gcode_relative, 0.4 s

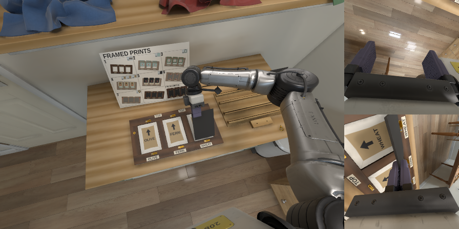R 414 -211 966, -64 3 -77, -76 13 64, 2. L 220 380 1282, 0 0 -100, 0 -100 0, 94. Base. Head -20 66. Camera 216 -20 1522, 38 -14 -91, -34 -94 0

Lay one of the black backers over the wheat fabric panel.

T1 G91 G1 X1.7 Y2.6 Z-15.4 A0.5 B-0.1 C0.3 S0.1
